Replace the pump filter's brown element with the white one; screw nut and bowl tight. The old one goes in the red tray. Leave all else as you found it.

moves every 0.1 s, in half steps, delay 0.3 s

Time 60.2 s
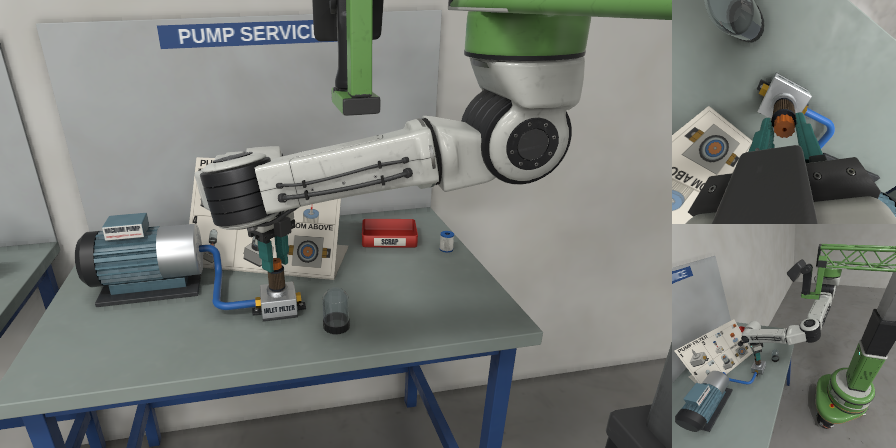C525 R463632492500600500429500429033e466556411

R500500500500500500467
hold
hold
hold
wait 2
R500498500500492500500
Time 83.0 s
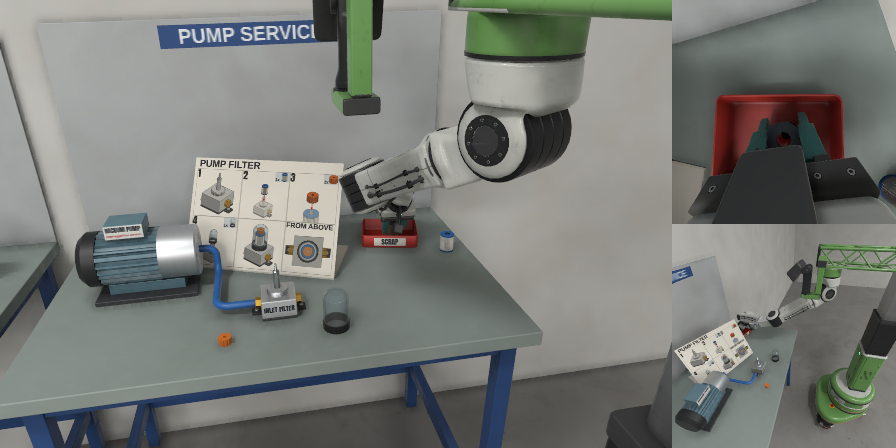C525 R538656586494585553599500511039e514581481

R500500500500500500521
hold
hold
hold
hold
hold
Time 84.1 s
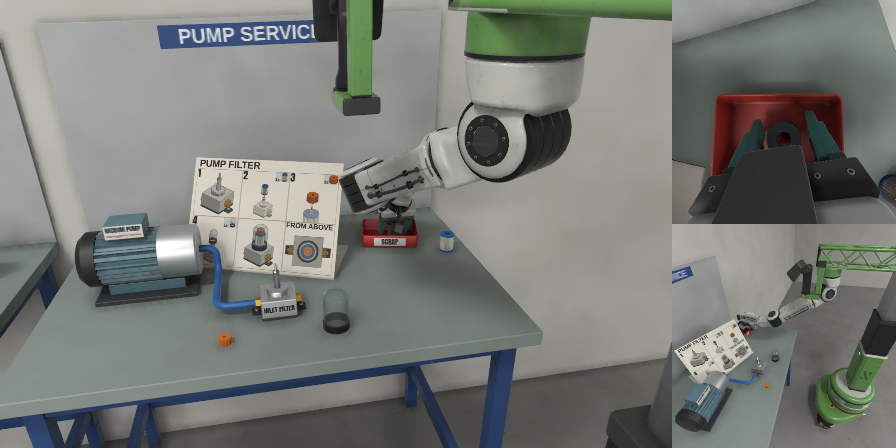C525 R538656586494585553599500511060e514581481

R549438464498510500500e471480489
R576470444498514500500e480496486
R592494434500516500500e490508488
R591504432500516500500e496514489
R591510432498516500500e503518492
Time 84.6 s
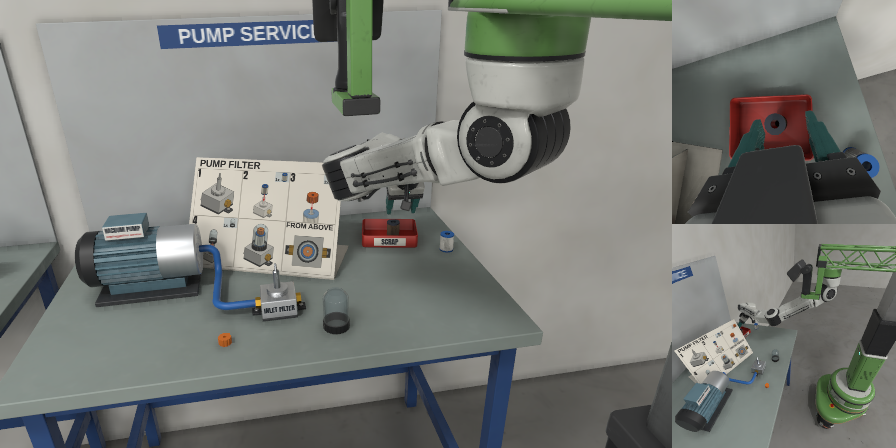C525 R546638581497585553600500505060e506574480

R590512434498516500500e509518497
R583514441500514500500e512516500
R570512449500512500500e512514500
R542506469
hold
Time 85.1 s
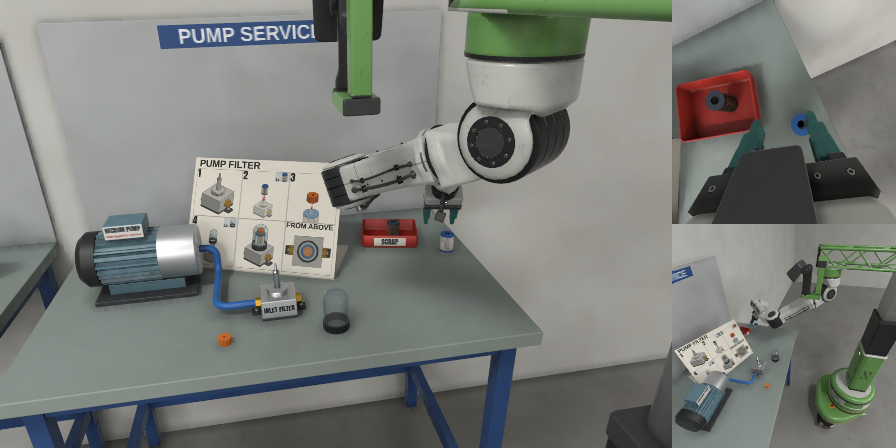C525 R570639563505585553600500490060e505578477

hold
hold
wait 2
R500500502
hold
hold
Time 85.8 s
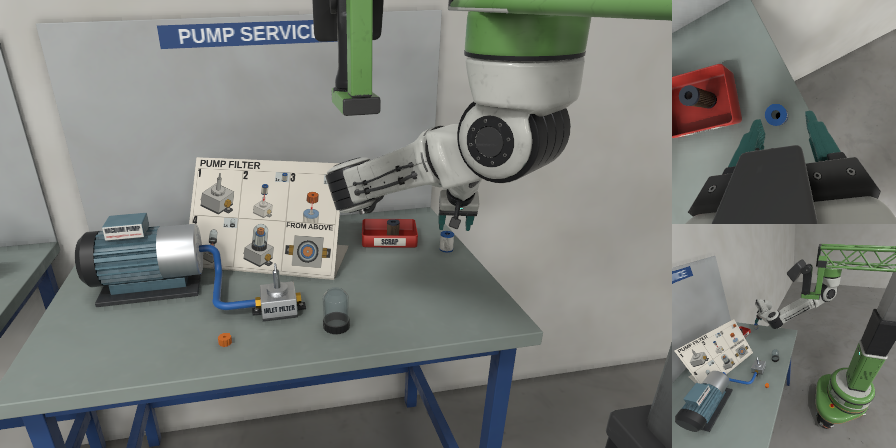C525 R577641557507585552599500487060e507580478

hold
R486516502500498500500
R475534506500496500500
R482554521500496500500
R498566536
R504560535e536516514
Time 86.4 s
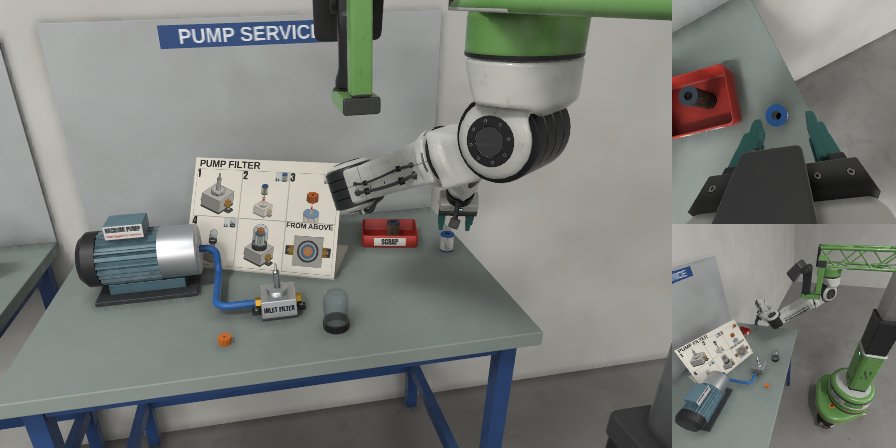C525 R576642558507585552599500487060e507580477

R504544527e528508513
R502524514
R501508504
hold
hold
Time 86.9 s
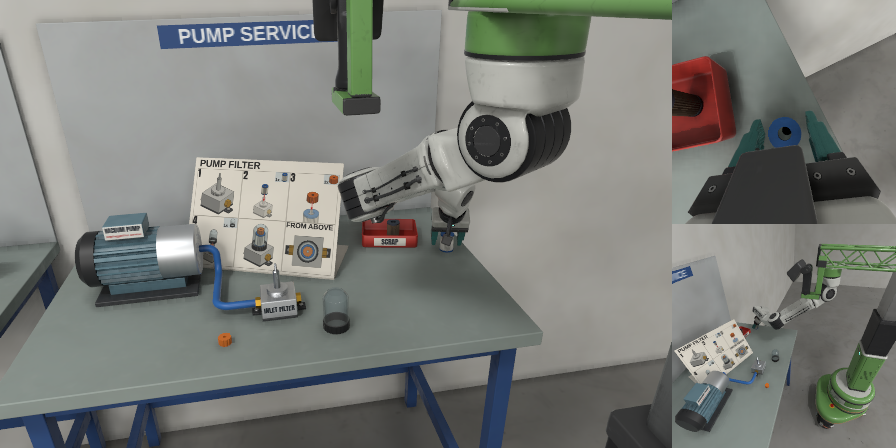C525 R574657565506585552599500489060e514585479

hold
hold
R500500500500500500494
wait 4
R500498500500500500494
hold
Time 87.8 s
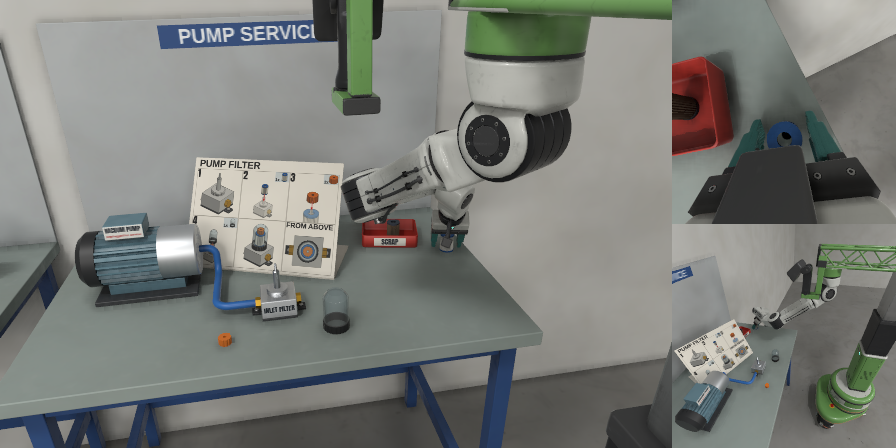C525 R575658566506585553599500489058e515586479

R500498500500500500494
hold
R500500498500500500494
hold
hold
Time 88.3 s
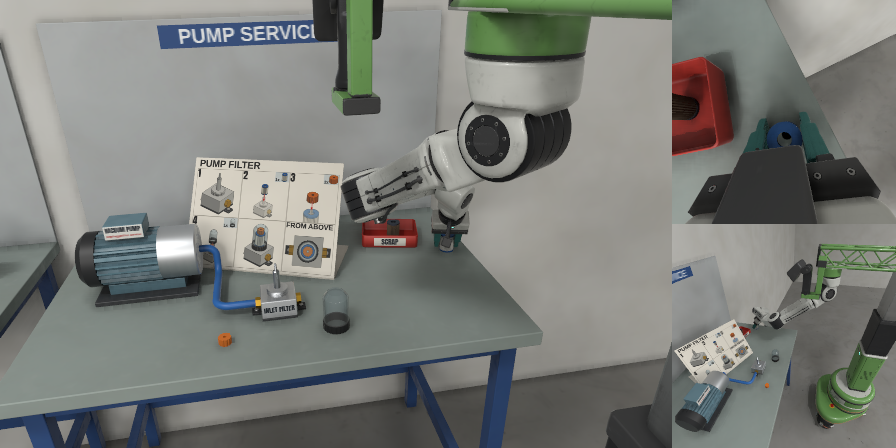C525 R575658566506585552599500489042e515585479

R500486500500500500494
R500460500
R487438494498496500500
R465428480496488499500e457470491
R441434464496482499500e443472476
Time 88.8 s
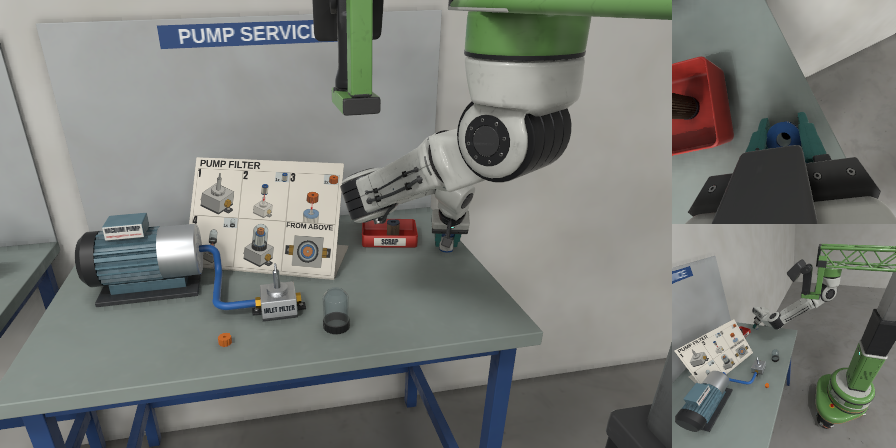C525 R575657566506585552599500489039e514585479

R425446453496480499500e435478463
R416460447494478499500e435484452
R412466445494478499500e438488445
R410470444496478499500e441488441
R410474444496478501500e442488437
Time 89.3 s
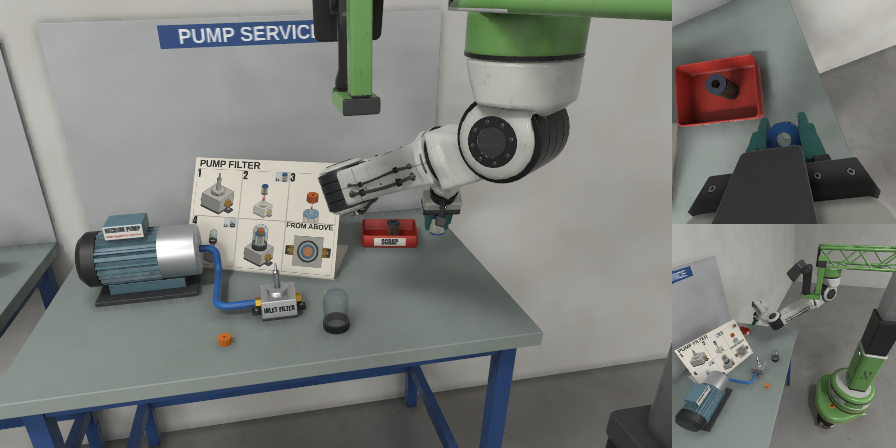C525 R563640559500586551600499500039e502579474

R408476444496478501500e448490436
R408476444498478500500e451488433
R410476442498478500500
R410476442498478502500
R410476444498480502500
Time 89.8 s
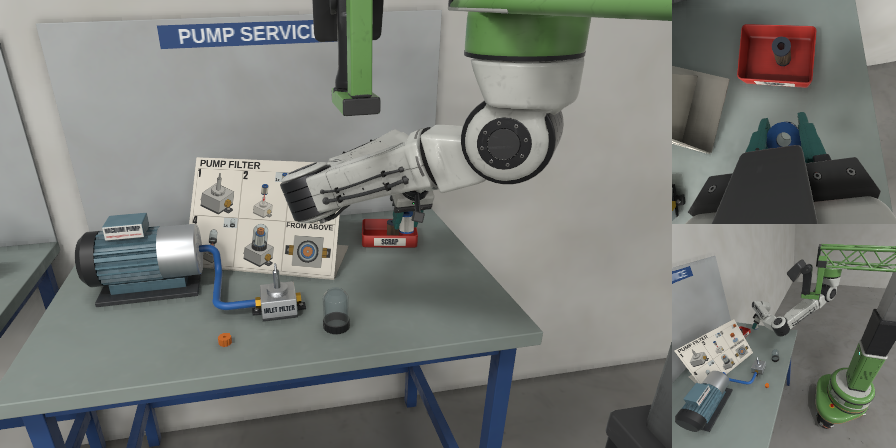C525 R539632544491588547598499520039e486576458

R408476444498480502500e464480425
R408476444500478500500e468476426
R410476444500478500500
R410476444500478502500
R410476444502478502500
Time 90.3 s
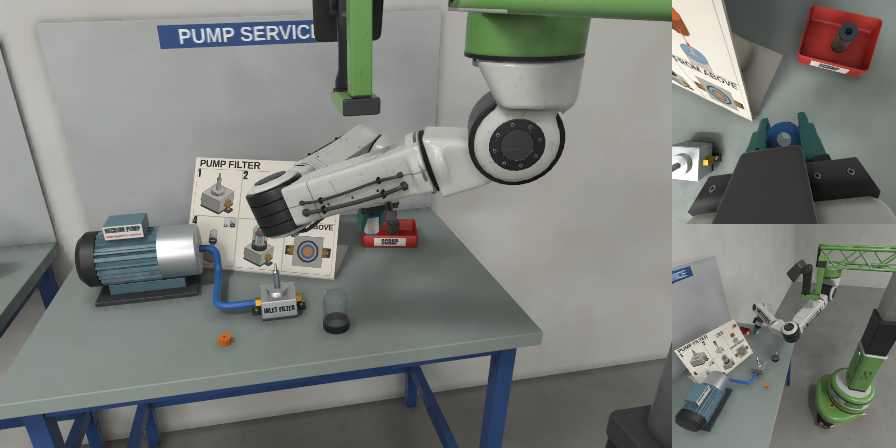C525 R514626529481588543592500539039e475572438

R410476444502478502500e485480422
R410476444502480502500e488476425
R410480444502480502500e494482426
R408484444502478502500e498488427
R408490444504478503500e504492430
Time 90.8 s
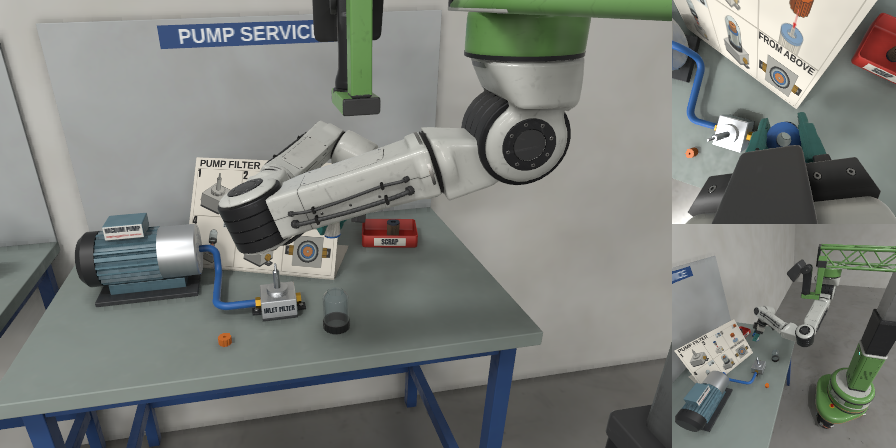C525 R490619513472587540582500557039e469568416

R412500445504480503500e507498432
R431516454504484503500e511508447
R458536473502488502500e511520469
R482536489502492502500e510520490
hold
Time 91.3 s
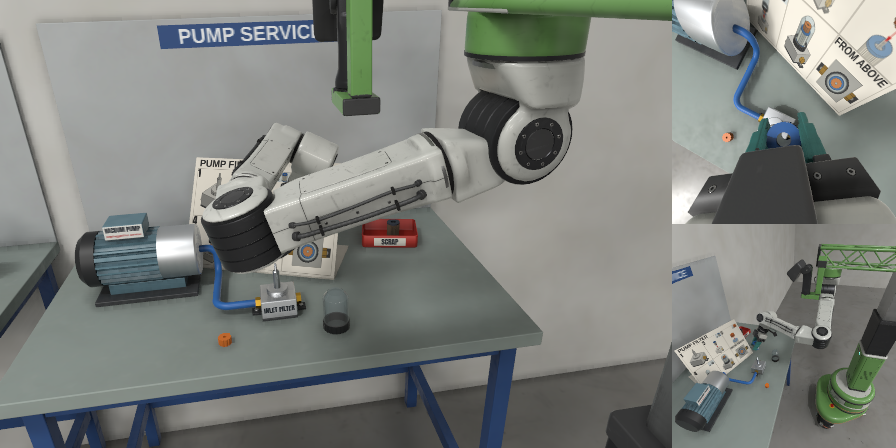C525 R465616498463586536569500572039e469565396

hold
hold
R500500500
R500510500
R500526500
R500534500
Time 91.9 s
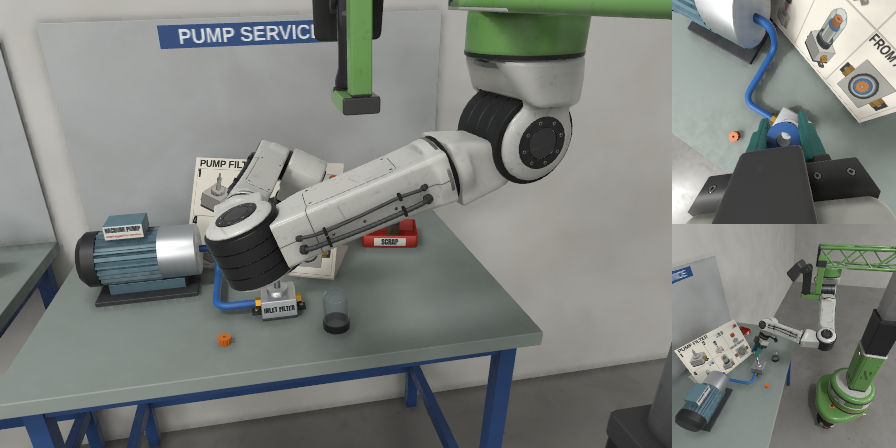C525 R459622494460585534565500576039e471568392

R500532500
R500526500
R500524500
R502530498
R502542500
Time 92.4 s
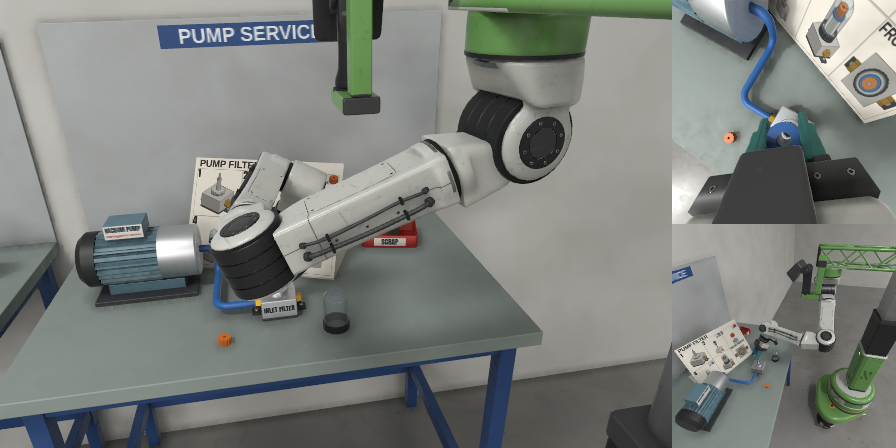C525 R459628495460585534565500576039e472572392

R500544500e508518503
R500538500
R500526500
R500516500
R500508500
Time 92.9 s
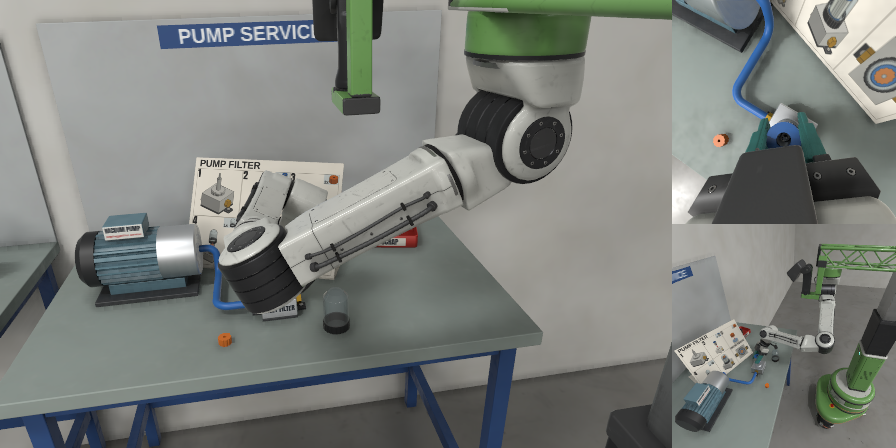C525 R459638494460585534565500576039e474577393

hold
hold
R500500500500500500514
R500500500500500500513
hold
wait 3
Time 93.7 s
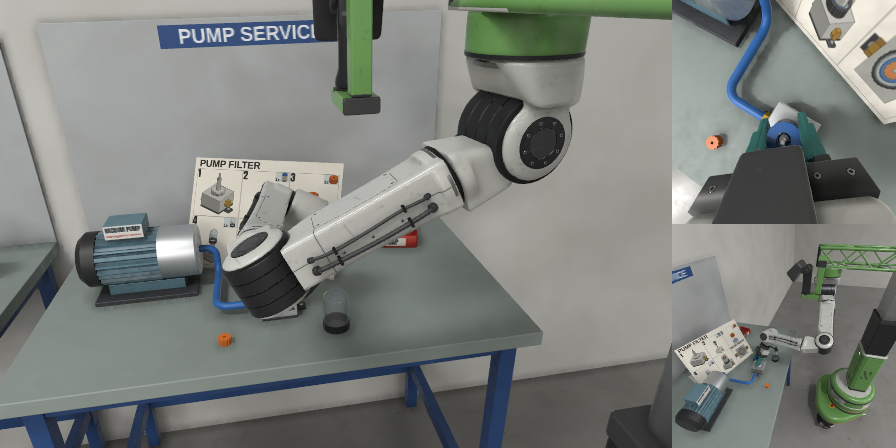C525 R459642495460585534565500576039e475579393

hold
hold
R507486495
R517464485
R527440474501498496500
R534422465501492492500e493466472
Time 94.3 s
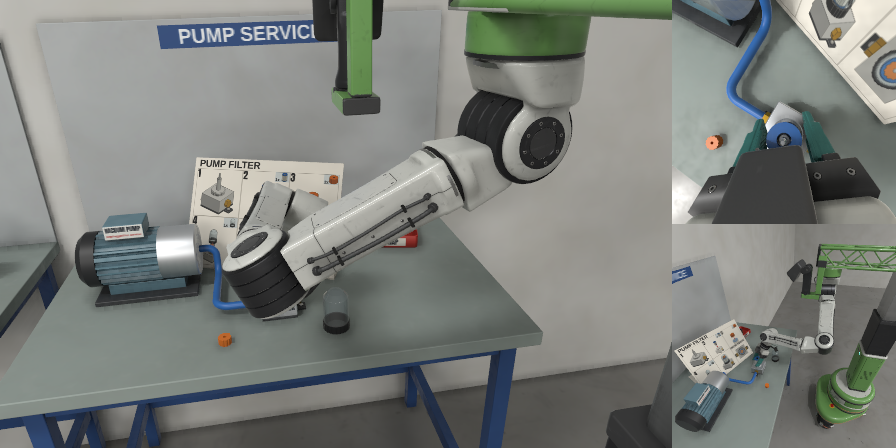C525 R459642495460585534565500576052e475579393

R516436454501476482500
R472478436500452465500
R441516431500434453500
R428540433498428453500
R425552439493426456500e509524506
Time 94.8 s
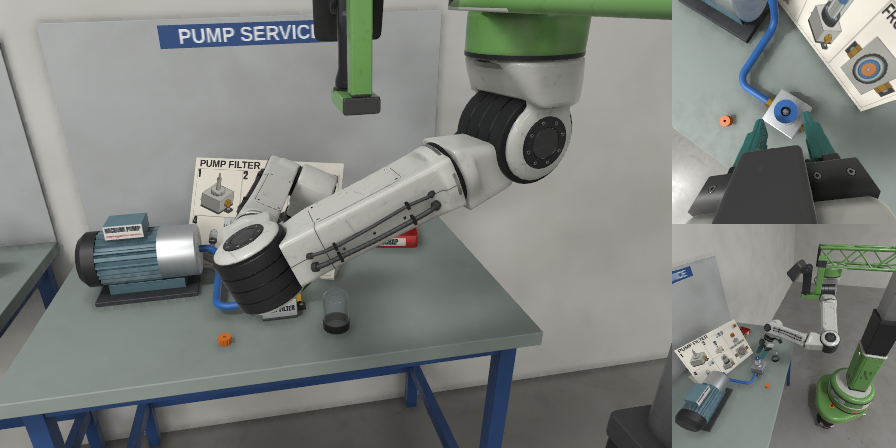C525 R465627487463587532558495581052e474573386

R425554443488426462500e501516520
R430550448485430467500e495510532
R437548453484436473500e492506535
R457536466489452482500
R480516484495478493500
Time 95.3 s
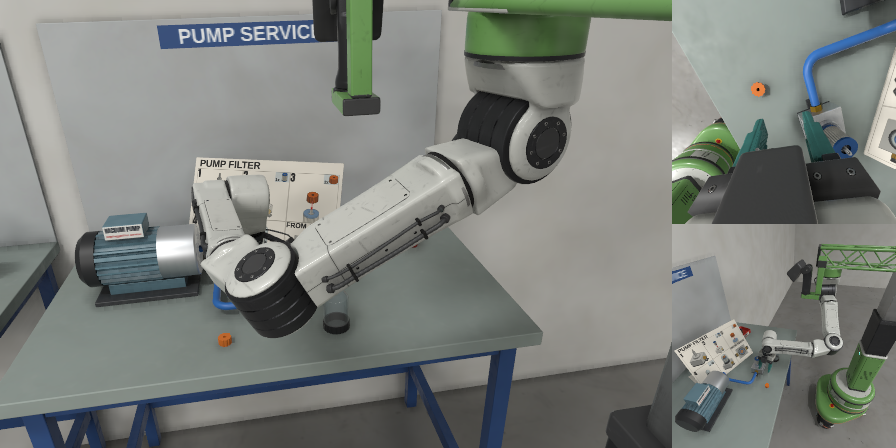C525 R446637469487599511492488599052e478580384

R497502495498496500500
R500498500
hold
R500508500500500500503
R500528500
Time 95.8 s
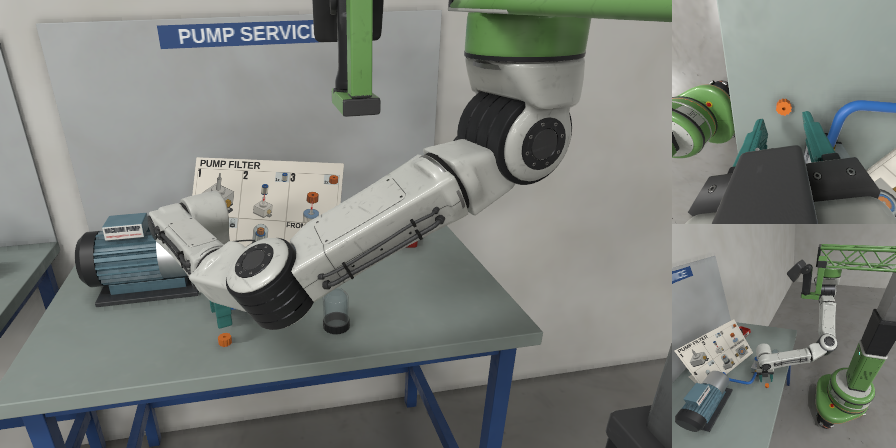C525 R437645462500600500457500590052e477581390

R500546500
R500556500
R502554500500500500495
R500544500
R500528498e503506505
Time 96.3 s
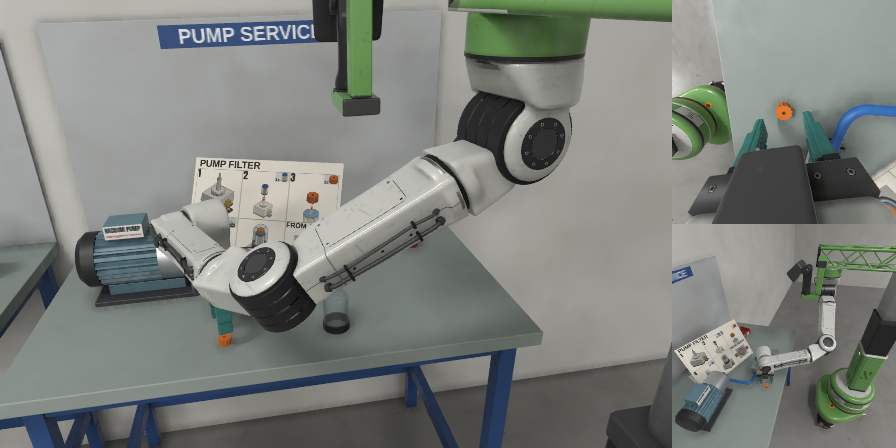C525 R437650462500600500457500590055e478583391

R500510500500500502506
R500500500
hold
hold
hold
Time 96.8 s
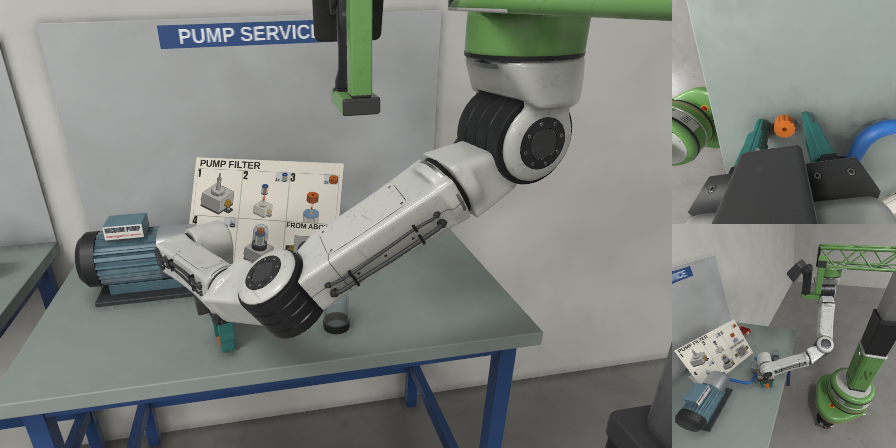C525 R437660462500600500457500590050e480587393

hold
R500500500500500500460
R500500500500500500460
R500500500500500500460
hold
R500500500500500500460
R502498500500500500467
hold
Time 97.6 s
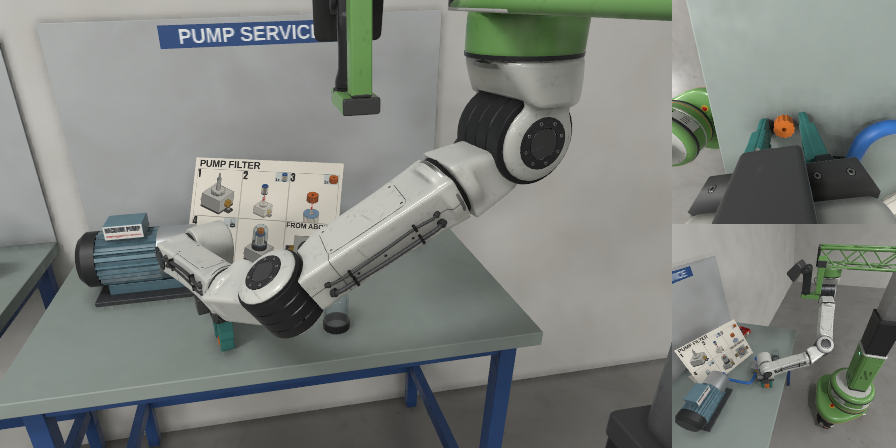C525 R437660462500600500457500590037e480587393

R500500498
R500488500500498500500
R500464500500492500500
R507440507500484500500
R519426521500474498500
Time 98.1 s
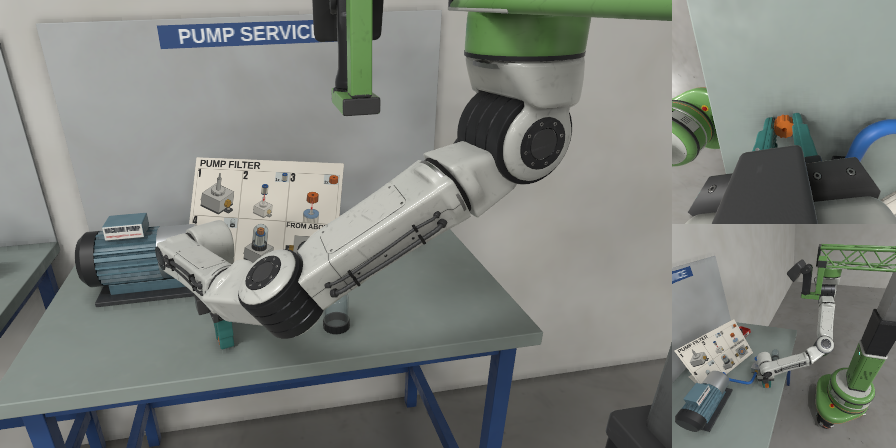C525 R437660462500600499457500590026e480587393

R532424538500466498500e486478510
R541426547500464500500e485480518
R544430552500464500500e485484528
R550434555500464500500
R551438557500464500500
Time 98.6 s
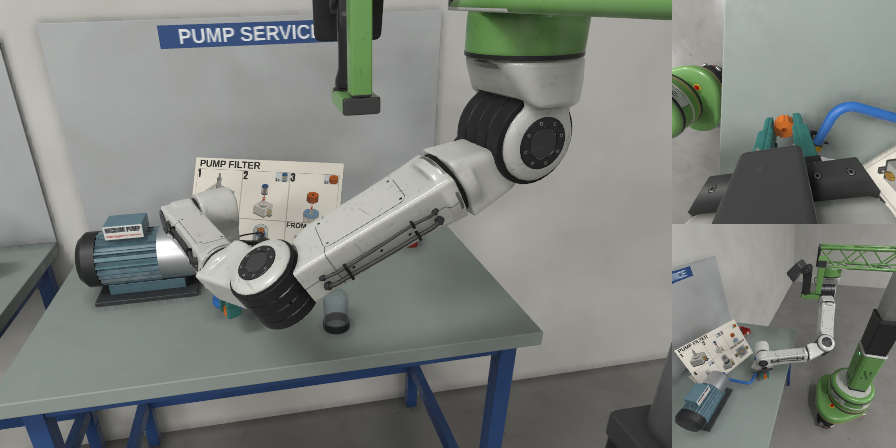C525 R442643468500600500438500579026e477583393

R551442559500464500500
R552452562500464498500
R552466562500466498500e495496556
R543494548500472500500e501504545
R522526524500480500500e509516520
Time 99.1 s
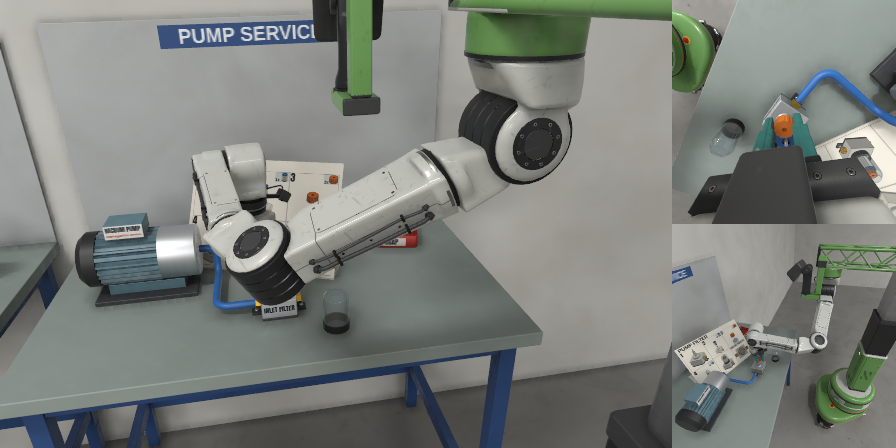C525 R455626484500600500416500554026e474580402

R507536507500488500500
hold
hold
hold
hold
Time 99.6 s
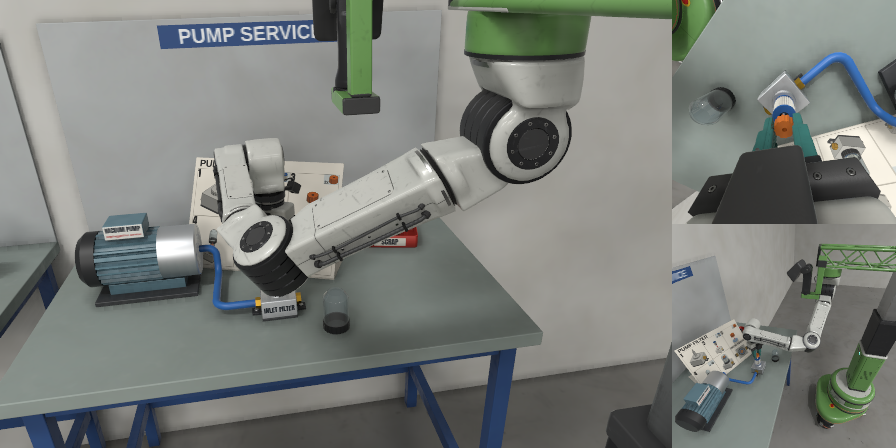C525 R463628492500600500407500536026e475582411

R500502500
R500506498
R500510498
R500510500
R500510500
R500510500500508500500
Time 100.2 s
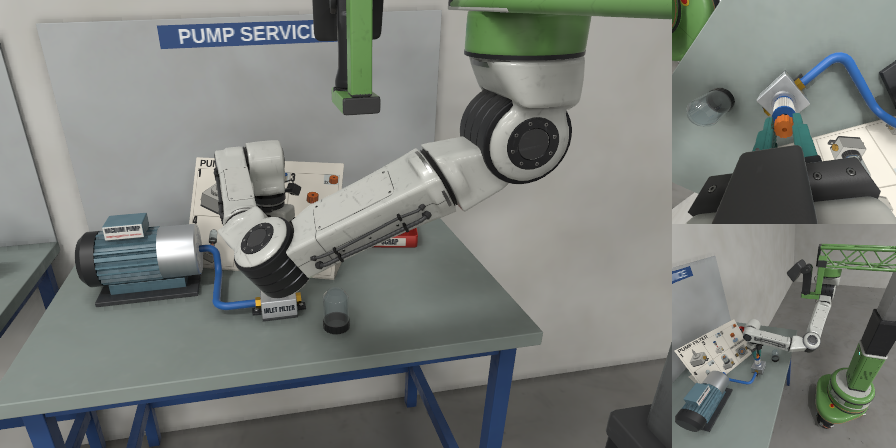C525 R462629492500600500407500536026e475583411

R500508500500544500500
R500502500502582500500e487478494
R500502500502600500500
R500502500502606500500
R500502500502606500500e487472496
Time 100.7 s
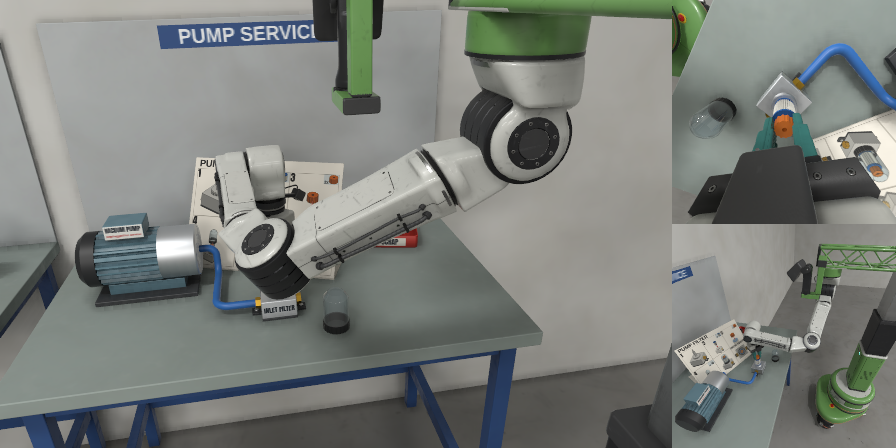C525 R462631492500600500417500556026e476583411

R500502500502606500500
R500502500500606500500
R500502500500604500500e490474498
R500502500502604500500
R500502500500604500500
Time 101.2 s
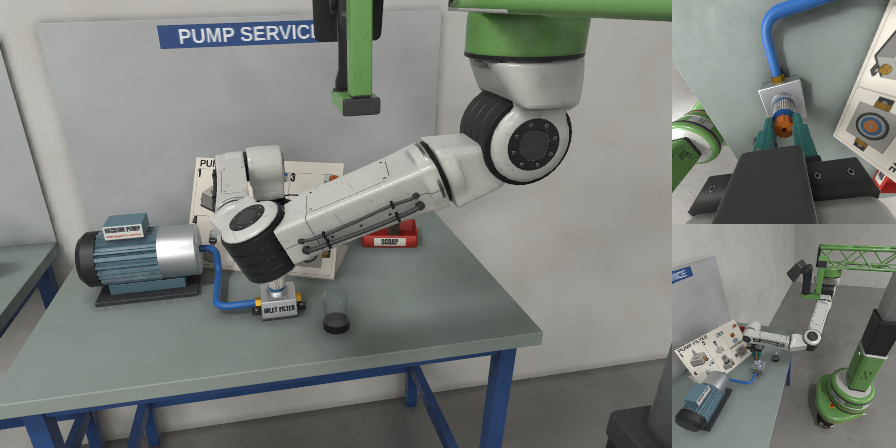C525 R462631492500600500501500600026e472576410

R500502500500606500500e492478499
R500502500502606500500
R500502500500604500500
R500502500500604500500e492476501
R500502500502606500500
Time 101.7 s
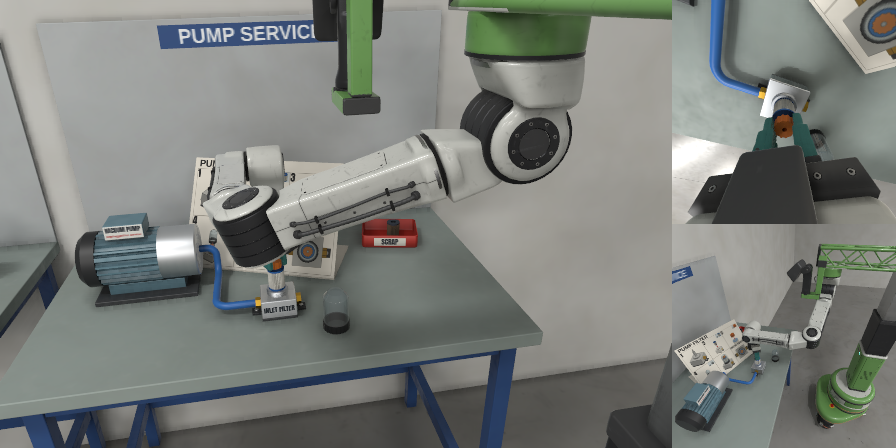C525 R462631492500600500584500555026e469569410

R500502500500606500500
R500502500500604500500
R500502500500604500500e496482501
R500502500500606500500
R500502500500606500500
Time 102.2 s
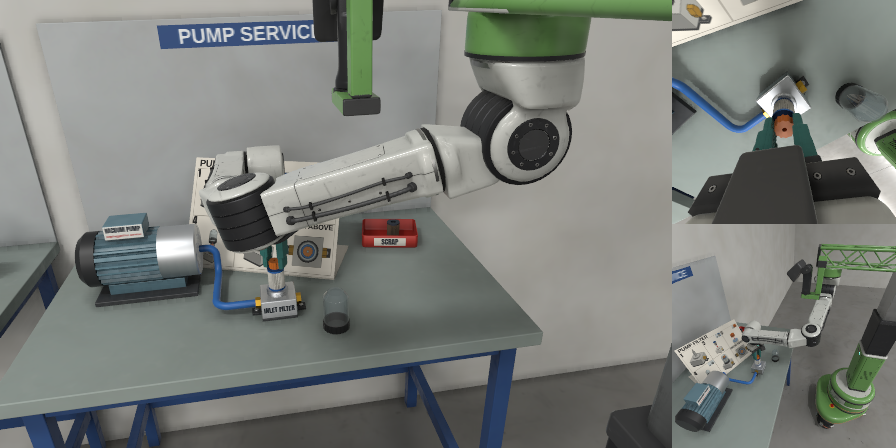C525 R463631492500600500592500461026e468564410

R500502500500604500500e496484501
R500502500500604500500
R498502500500606500500
R500502500500606500500e497488504
R498502500500606500500
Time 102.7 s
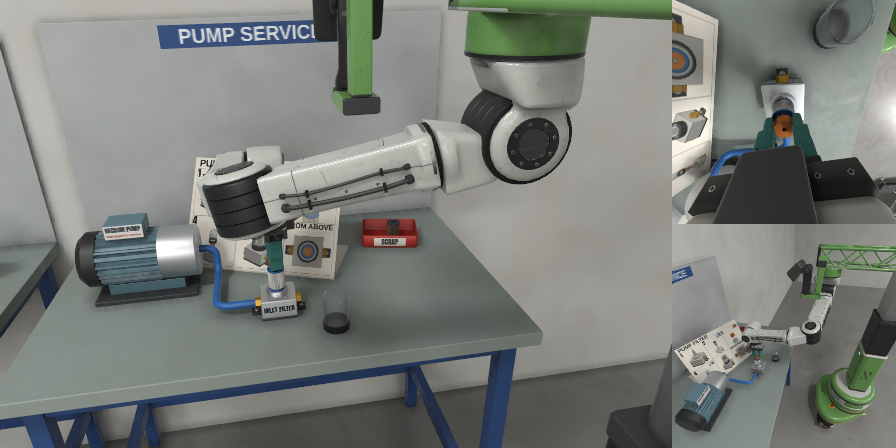C525 R463631492500600500519500402026e467560411

R500502500500598500500
R500502500500560500500
R500502500500522500500
hold
hold
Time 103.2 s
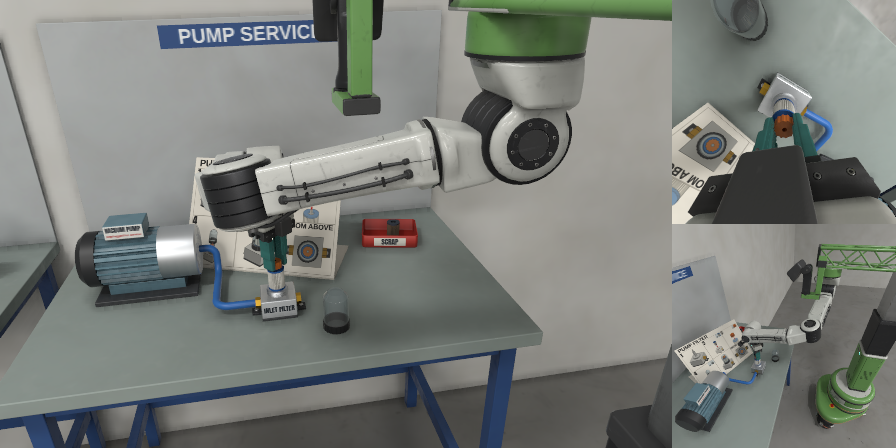C525 R463631492500600500433500426026e466557411

R500500500500500500500
hold
hold
hold
R500500500500500500514
R500500500500500500507
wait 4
R500498500500496500500
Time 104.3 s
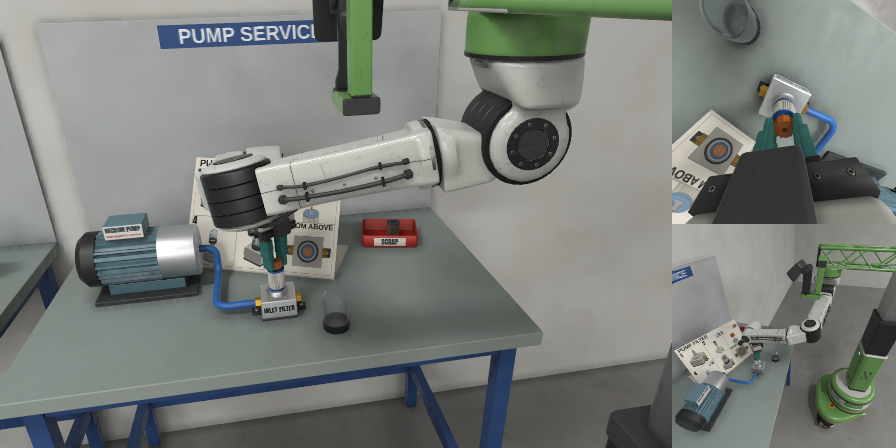C525 R463631492500600500429500429027e466557411

R500500500500464500500
R500500500500422500500
R500500500500400500500e502510498
R500498500500396500500
R500498500500396500500
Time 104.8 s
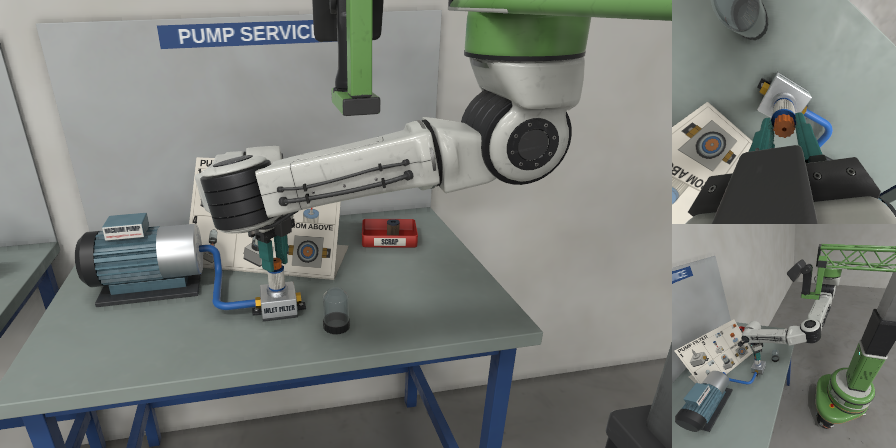C525 R463632492500600500444500417033e466557411

R500500500500396500500e502512498
R500500500500394500500
R500498500500394500500
R500498500498396500500e504514501
R500500500498396500500
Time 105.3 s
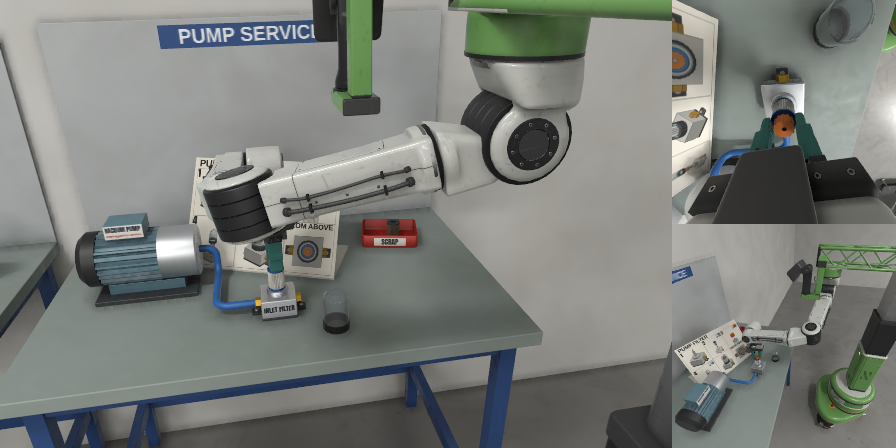C525 R462632492500600500537500407033e467561410

R500500500500396500500
R502500500500394500500e505516497
R500500500500394500500
R500498500500396500500
R500500498500396500500e508522499
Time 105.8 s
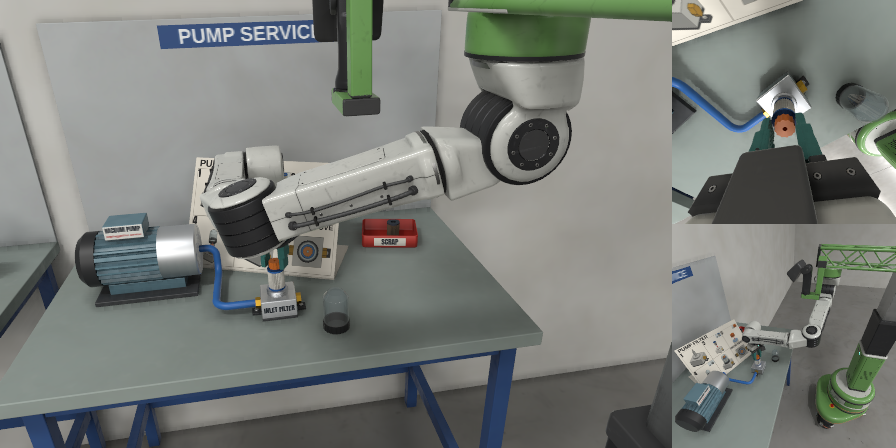C525 R462631492500600500598500480033e468566410

R500500500500396500500
R500500500500394500500e508520501
R500500500500394500500
R500500500500396500500e508520501
R500498500500396500500
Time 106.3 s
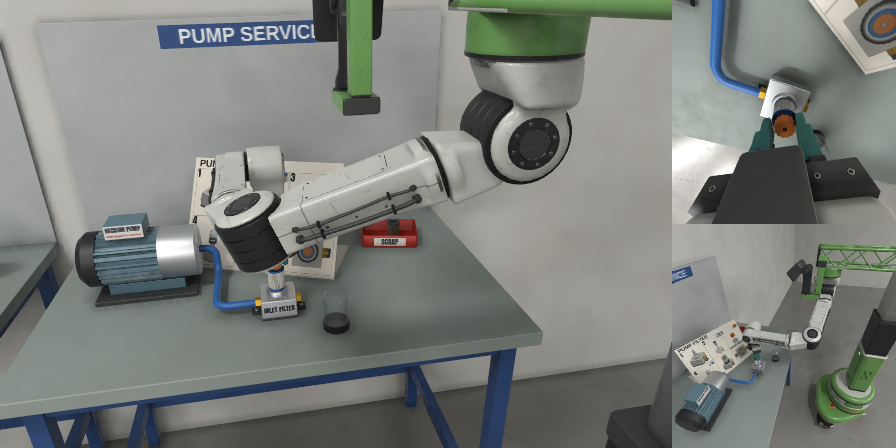C525 R462631492500600500571500571033e470571409

R500498500500396500500
R502500500500396498500e512526502
R502500500500394498500
R500500498500394500500
R500500500500396500500e513526504
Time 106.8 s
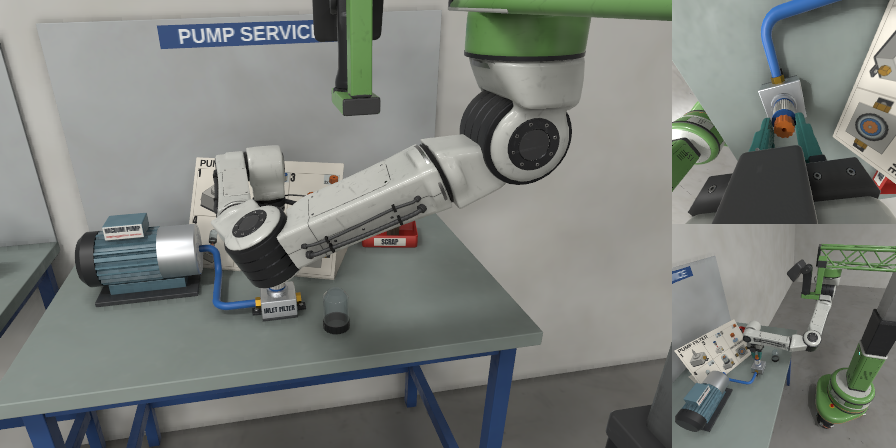C525 R462631492500600500480500598033e473578410

R500500500500398500500
R500498500500430500500
hold
R500500500500496500500
hold
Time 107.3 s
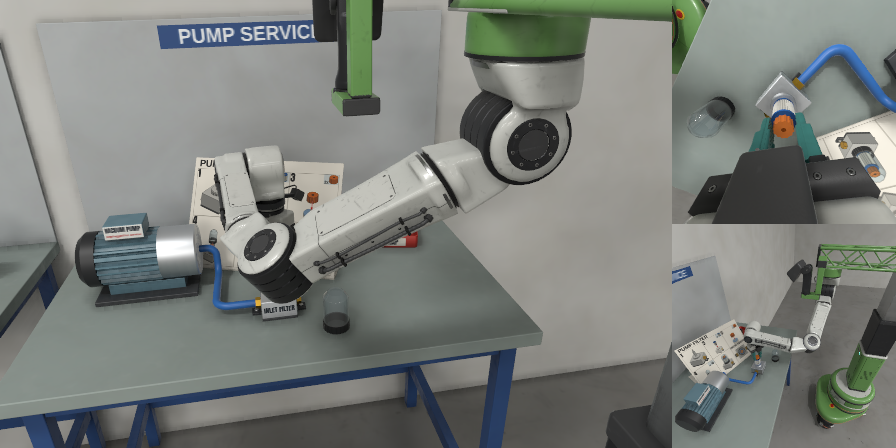C525 R462632492500600500409500541033e476585411

hold
hold
R502498500500500500467
hold
hold
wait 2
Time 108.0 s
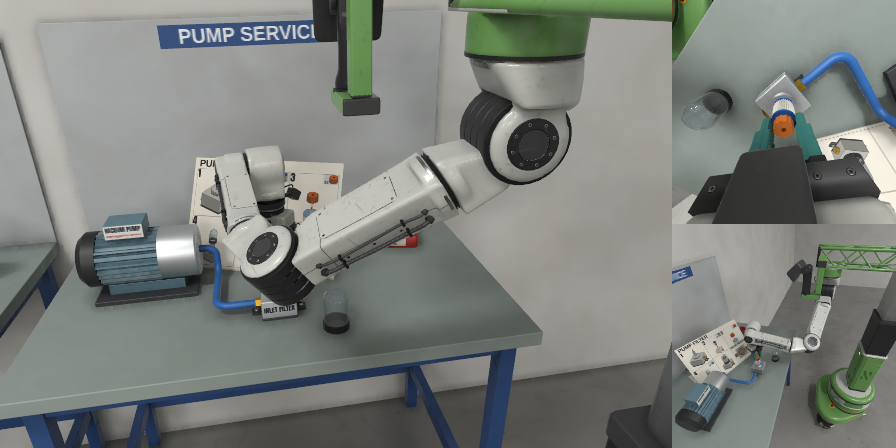C525 R462631492500600500407500536033e477586411

hold
R498500500500516502500
R500500500500556502500e489478496
R500500500500590500500
R500500500500604500500
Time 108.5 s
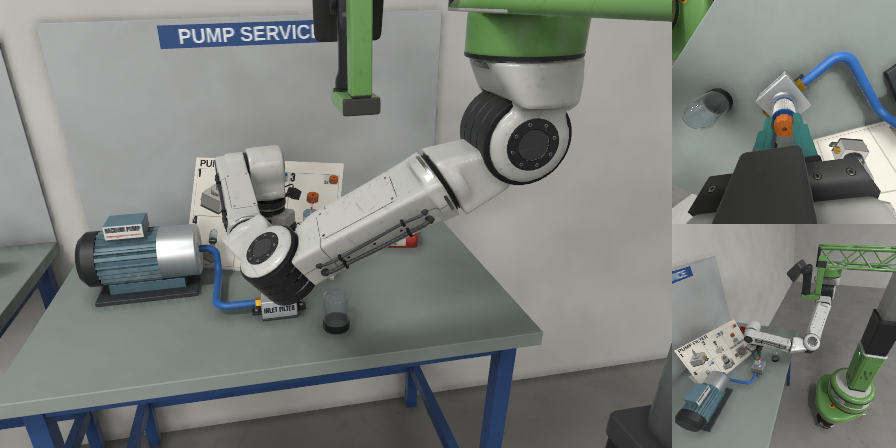C525 R463631492500600500407500536026e477586411

R500500500500606502500e485470495
R500500500500606502500
R498500500500606500500
R498500500500604500500e487472496
R500500500502604500500
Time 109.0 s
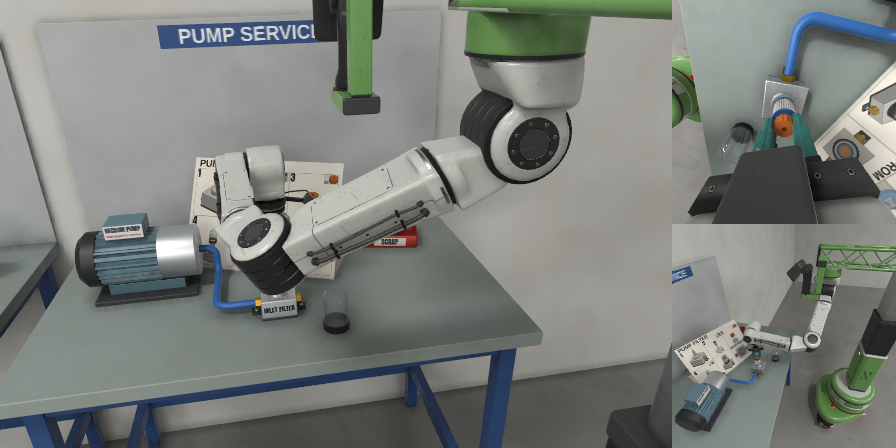C525 R463631492500600500458500591026e474580410

R500500500502604500500
R500500500502606500500e490474498
R500500500502606500500
R500500500502604500500
R500500500500604500500e492478499
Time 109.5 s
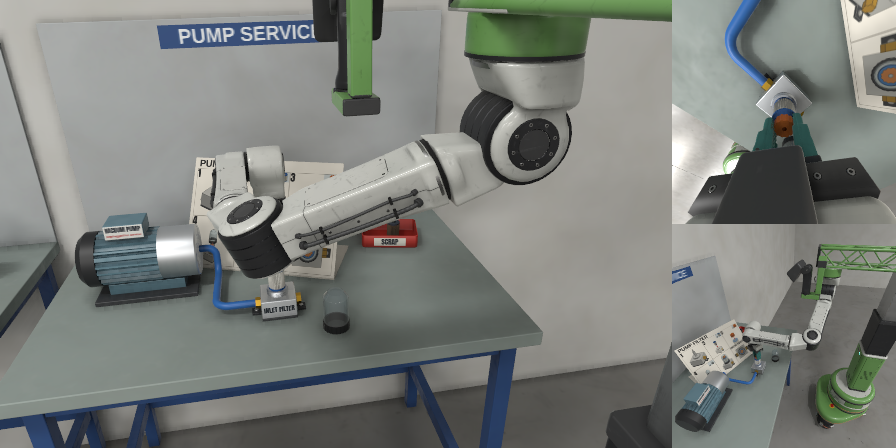C525 R463631492500600500552500585026e471573410

R500500500500604500500
R500500500500606500500
R500500500500606500500e494478501
R500500500500604500500
R500500500500604500500
